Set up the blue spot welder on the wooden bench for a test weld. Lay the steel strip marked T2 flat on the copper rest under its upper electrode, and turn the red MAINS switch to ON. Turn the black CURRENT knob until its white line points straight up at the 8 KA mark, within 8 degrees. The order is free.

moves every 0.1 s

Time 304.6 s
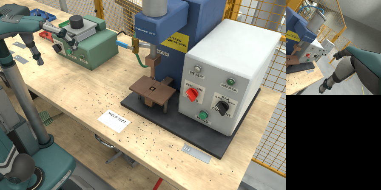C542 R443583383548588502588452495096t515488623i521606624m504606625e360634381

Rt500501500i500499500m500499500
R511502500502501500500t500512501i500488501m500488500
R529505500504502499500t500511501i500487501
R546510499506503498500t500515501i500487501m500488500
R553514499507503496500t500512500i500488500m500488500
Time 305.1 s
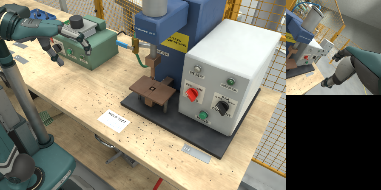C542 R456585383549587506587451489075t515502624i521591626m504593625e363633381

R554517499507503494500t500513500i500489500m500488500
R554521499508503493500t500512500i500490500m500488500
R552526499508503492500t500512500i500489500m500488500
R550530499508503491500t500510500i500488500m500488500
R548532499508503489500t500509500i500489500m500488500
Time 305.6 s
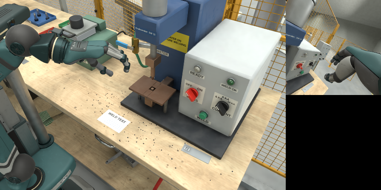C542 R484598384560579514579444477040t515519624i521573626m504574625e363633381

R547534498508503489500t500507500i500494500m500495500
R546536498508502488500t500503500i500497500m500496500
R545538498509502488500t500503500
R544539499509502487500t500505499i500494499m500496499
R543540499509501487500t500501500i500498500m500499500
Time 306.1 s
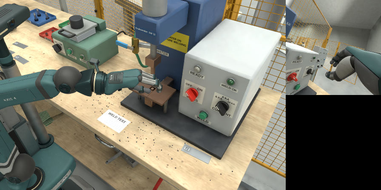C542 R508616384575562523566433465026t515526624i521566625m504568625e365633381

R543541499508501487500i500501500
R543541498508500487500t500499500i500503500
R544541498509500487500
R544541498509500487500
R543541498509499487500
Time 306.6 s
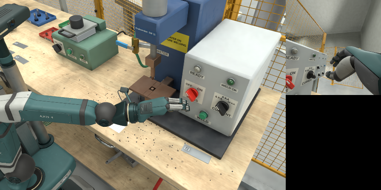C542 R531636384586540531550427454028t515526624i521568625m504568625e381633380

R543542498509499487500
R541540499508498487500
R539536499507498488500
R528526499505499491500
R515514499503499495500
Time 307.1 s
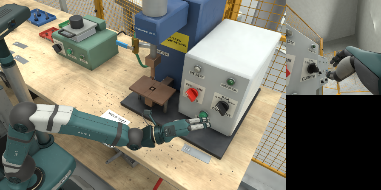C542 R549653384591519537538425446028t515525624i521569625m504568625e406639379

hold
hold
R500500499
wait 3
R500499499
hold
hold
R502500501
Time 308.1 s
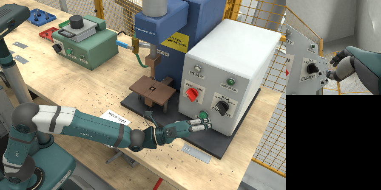C542 R549653383591518537537425446028t515525624i521569625m504568625e408640379

R512498506500499500500
R523495513500498500500
R531494520500497500500
R532494523500496500500
R526497521500497500500
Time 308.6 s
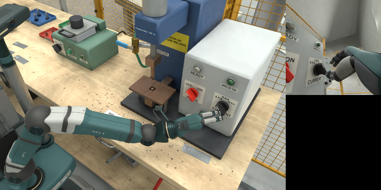C542 R561651391589518541539425448028t515525624i521569625m504568625e417645381

R517499517500497500500t500504500i500496500m500495500
R509499510
R504500505t500504500i500495500m500495500
Rt500504500i500495500m500494500
R500500501i500495500m500495500
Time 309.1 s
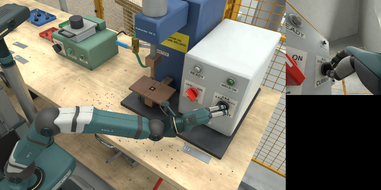C542 R566651396588518543541425449018t515530624i521563625m504562626e422648382

Rt500503500i500495500m500494500
Rt500503500i500495500m500494500
Rt500504500i500495500m500494500
Ri500495500m500500499
Rt500504499i500497499m500497498
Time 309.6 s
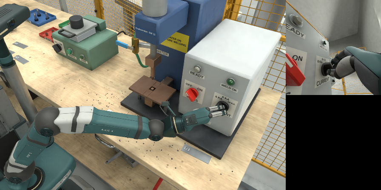C542 R566650396588518543541425449009t515533625i521557626m504558626e422648382

R500500501t501514495i499491496m500493496
Rt502523491i499485493m501489495
Rt503525489i499483492m501488495
Rt503525490
hold
R499499500503499501500
R499500500508498503500
R500500499512497505500
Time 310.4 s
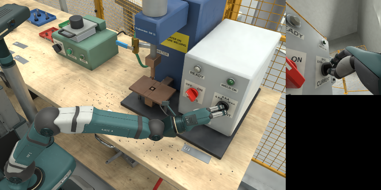C542 R566651396587518545543428446006t515535624i522556625m505557626e422648382

R500500499515496507500
R500500499517496507500
R499500499518496507500
R499500499518497507500
R499500499517497508500
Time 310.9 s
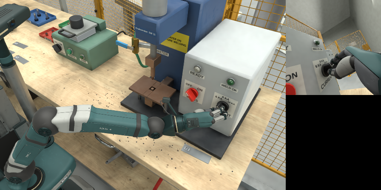C542 R566651396582514556555452432006t514535624i522556625m505558626e421647382

R499500499517498508500t506525490m500487494
R499500498518498507500
R499501498518498507500
R499500499518499507500
R498500499517499507500
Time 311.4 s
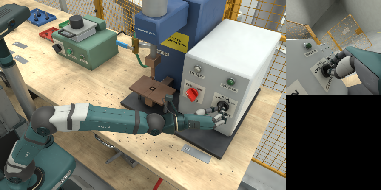C542 R566651396578508562562481424006t514535624i523556625m504557626e420647382

R498500499516499506500
R498500499513500504500
R498499499507500502500
R498499499503500501500
hold
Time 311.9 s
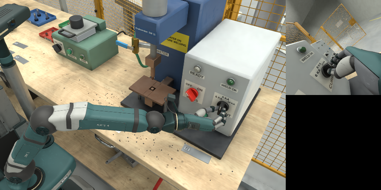C542 R566651396578503563563499422006t515536624i523557625m504557626e419646382

hold
R498499498t504519493i498486495m500491496
R496499496t501506498i499495498m500497499
R486498487499502498500t500499500i500501500m500501500
R475498478497503498500t500497500i500503500m500503500
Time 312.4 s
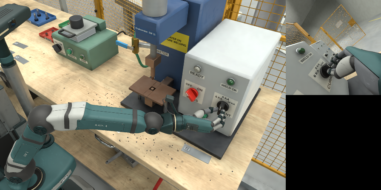C542 R563651393579503562562498422008t516535624i523558625m504558626e417645382

R469497482492503496500t500495500i500504499m500504499
R473499496486501494500t500490500i500510500m500511499
R477500507483500492500i499509500
R479499512483500492500
R481499515483499493500m500502500
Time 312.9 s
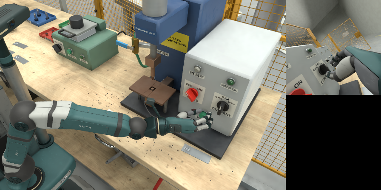C542 R550651393580509559559471425028t515526624i522568625m504569625e406639381

R482500516482500493500
R481499516483500492500t500500501i499500500
R482500516483500492500
R482499518483500492500
R484499520484500492500
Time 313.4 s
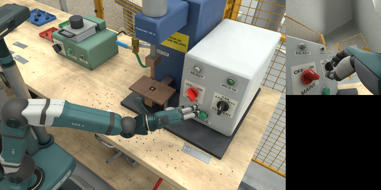C542 R541651400582515555552441438028t515525625i521568625m504569625e400637382

R489499525485500491500
R495501530486499492500
R504501530490498495500
R510500525496497498500t500506500i500495500m500495500
R510500516
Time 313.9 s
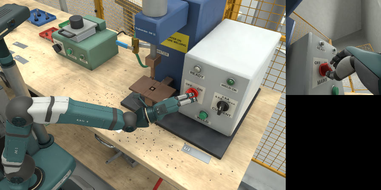C542 R541651413582516554547427450023t515528625i521566625m504567625e402638384

R505500508t500506500i500495500m500495500
R501499503t500505500i500495500m500495500
R500500501500500500500t500505500i500495500m500495500
Rt500505500i500495500m500495500
Rt499505500i500494500m500495500
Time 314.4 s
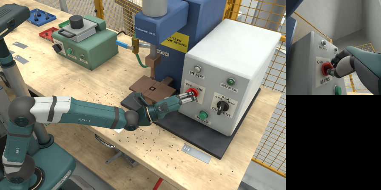C542 R542651414582516555547427451010t516534625i521559626m504560625e403638385

R500500500501500500500t499500500i500496500m500495500
R501500499505498503500t501511496i500494497m500497498
R501500499510497506500t502521492i499488495m501495497
R501500499513496508500t503529487i499483492m501492495
R500500498515496509500i499484493
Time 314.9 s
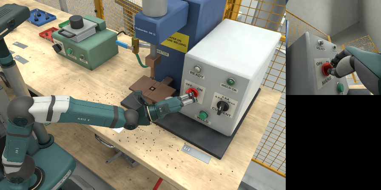C542 R542651415578515560555439443006t514536624i521557625m505559625e403638385

R500500497516496509500t504527488i499484493m500490496
R500500497516497510500t505527488
R500500498516497510500
R500501498517497510500
R500501498517498509500
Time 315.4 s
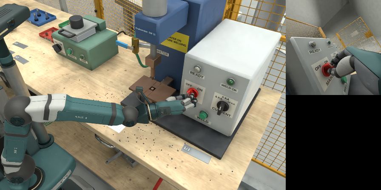C542 R542651414572509568567468433006t514537624i521557625m504559625e401637384

R499501498517498509500
R499501498517499510500
R499501498517499510500
R499501498516500510500
R499501498516500510500
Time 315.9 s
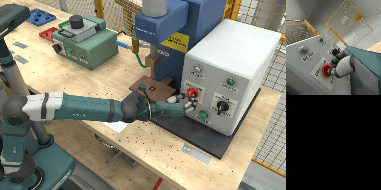C542 R542651414570502571571500430006t514537624i521557625m504559625e399637384

R499501499517500509500t506527488
R499501499517501509500
R499501499517501510500
R499501499517502510500
R499501499517502510500
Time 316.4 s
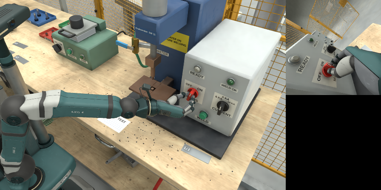C542 R542651414572493569567533434006t515537624i520557625m504558625e398637384

R499500499517502510500
R499500499516503510500
R498500500516503509500
R498500500516504509500
R498500500516504510500
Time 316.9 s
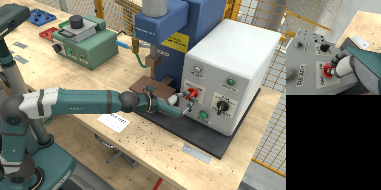C542 R542651414577488563555562444006t515537624i520558625m504558625e398636385

R498500500515504509500
R498500499513504508500
R499499499509503505500
hold
hold
R498500498t504520492i500487495m500493497
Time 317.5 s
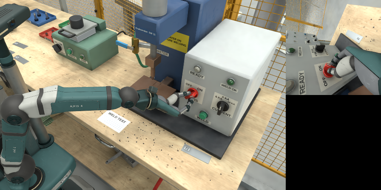C542 R542651414581487557546575452006t515537624i520558625m504558625e398637385

R496500495500501500500t501507498i500495498m500498499
R488501484498502501500t500499500i500501500m500501500
R480503473494502501500t500497500i499503500m500503500
R480507473488500502500t500497499i499506500m500505500
R489511482484497504500t500494500i500506500m500506500
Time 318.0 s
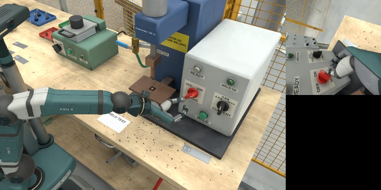C542 R535654406582495558544569443013t515533624i520561625m504562625e392635383

R496512489482495505500t500483500i501516500m500516500
R498511491481494505500t500483500i501516500m500515500
R499512492481493505500
R499512493482493506500
R500511494482492506500
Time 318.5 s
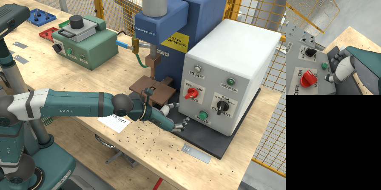C542 R534661402574523564546552428047t515516624i521578625m504578625e392635382

R500511495482491505500
R500512495483491505500
R500511495483491505500
R501511496485491505500
R501509497488492504500
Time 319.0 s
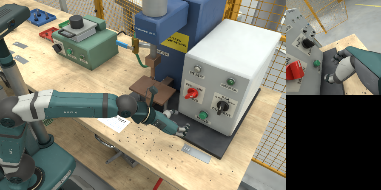C542 R534668400560547564555534424048t515515624i521578625m504578625e396636382

R500505498493495503500
hold
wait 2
Rt500499501i500502501
Rt500494501i499508501m500491497
Rt500484501i496518501m501475481
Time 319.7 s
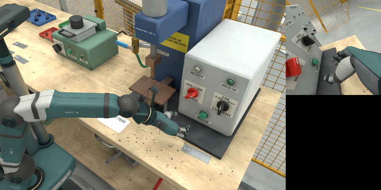C542 R534669399558551564556532424051t515512625i521583626m504573623e397636382

Rt500477499i495523498m502468461
Rt500478498i495518497m502476456
Ri497510497m502490469
hold
R500500500500500500500m500499495
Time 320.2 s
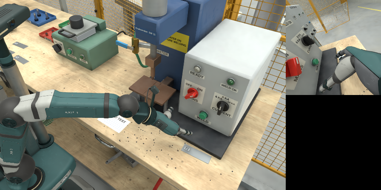C542 R534669399558551564556532424071t515488623i515605624m506544576e397636382

Ri500501500
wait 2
R500503499496497501500t500506502i500494502
R500506498491494503500t500516501i500482499
R501509497488492504500i500483498
R501510497487490505500t500511498i500488494
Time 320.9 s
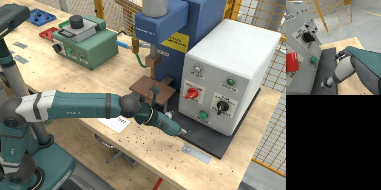C542 R534671399551559562561526425051t515501625i515590624m506543574e399637382

R501511497487490505500t500507494i501489484
R501511497487490506500t501510487i500494490
R501510497487489506500t501510484i500496492
R501511497488489505500t501508492i500498498
R501511497488488505500t499505502i501491495m500500498
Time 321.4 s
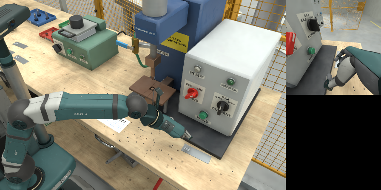C542 R534677397534577554572516433032t516515610i515580611m506543574e404639382

R501511498488488505500t499501498i500499497m500501500
R501511498489488505500t499503498i500497500m500500499
R500510498489488505500t500499494i499504500m500500501
R501509498490488505500
R501509498491490505500
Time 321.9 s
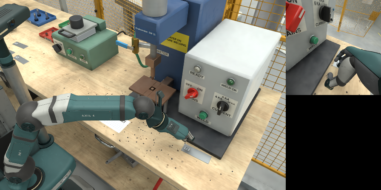C542 R533683395516589543584511447028t516517607i516577608m506543574e411641382

R501506499495494503500
R500503499498497501500
hold
hold
R500499500500500500500
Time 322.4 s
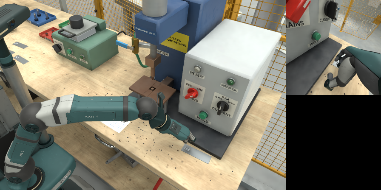C542 R533685394511591539587510452030t516516607i516578608m506543574e412642382

hold
R500501501
R501509501
R502516502
R503518503500499500500
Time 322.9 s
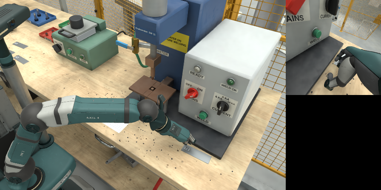C542 R534689395511591539587510452030t516516607i516578608m506543574e413643382

R503516503
R502511502
R501507500
R500503497
R500501494500501500500
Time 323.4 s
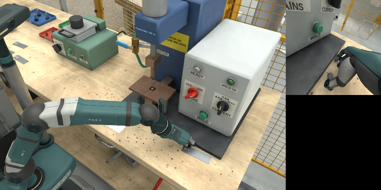C542 R535693395510592539587510453030t516516607i516578607m506543574e414643382

R505501494
R511501495500501500500
R516501492499501501500
R518500487
R520500484498500501500i500501500
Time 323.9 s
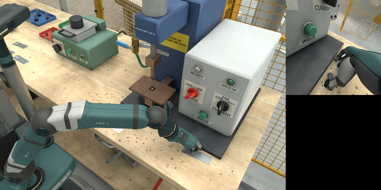C542 R541694391510592538587511451030t516516607i516578607m506543574e420647381

R520500484498500501500
R521500484498499501500
R520500484498499501500
R517500484497498501500
R512500485496497502500
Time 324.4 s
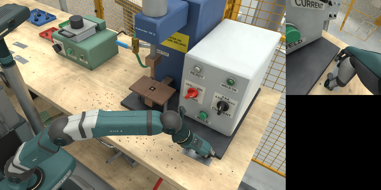C542 R551694383507594533588510453030t516516607i516578607m506543574e432657379

R503499484494494503500
R496500481492491504500
R490499480491490504500
R488499480491489503500
R485499481491488503500
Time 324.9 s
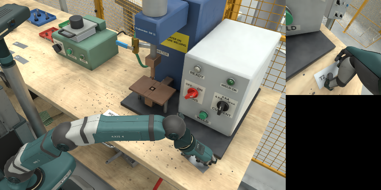C542 R547694372497598520594510467030t516516607i516579607m506543574e435660376

R483500481491488502500
R482501483491488501500
R482500485491489500500
R488500491494493500500
hold
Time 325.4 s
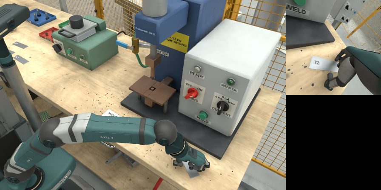C542 R540694365494600506598507482030t516516607i516579607m506543574e427653374

hold
hold
R498500511498495497500
R497501521495490494500
R498502521496491495500
R502504512498495498500
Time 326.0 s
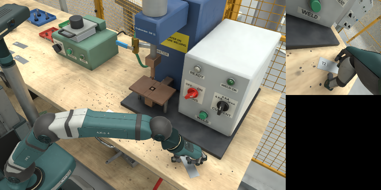C542 R539694371499600501600501491030t516516607i516579607m506543574e423649376

R503503506
R502502503500499500500
Ri500500501
Rt501504500i500495501
Rt501505500
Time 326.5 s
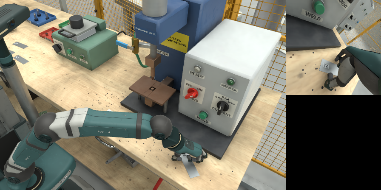C542 R540694372499600500600501493029t516516607i516578607m506543574e423649377

hold
R499503500t501504499i501495500
Ri501495500
hold
Rt500498500i500500501
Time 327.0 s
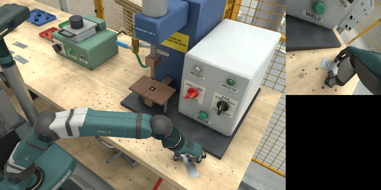C542 R540695373500600500600500493021t517522606i517571607m506543574e423649377

Rt500503499i501496499m500500499
Rt500509498i501490497m500500497
Rt501515496i502485495
Rm500500497
Rt501515496i502486495m500500497
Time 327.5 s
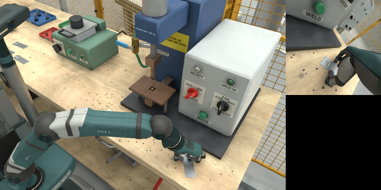C542 R540695373499600500600501493019t517523606i517569607m506543571e423649377

Rt501515495m500500497
R500502499i503485494m500500497
Rm500500497
hold
Rm501500497
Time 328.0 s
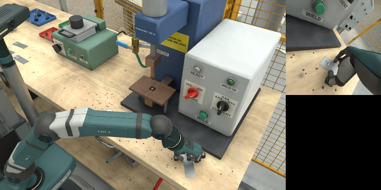C542 R540695373499600500600501493018t517523607i518569607m506543566e423649377

Rt501514495i502486494m501500497
R500501499t500512495i501488495
R500500499t500511496i501489496m500501498
R500499499t500510496i501490496
R500497499t500509497
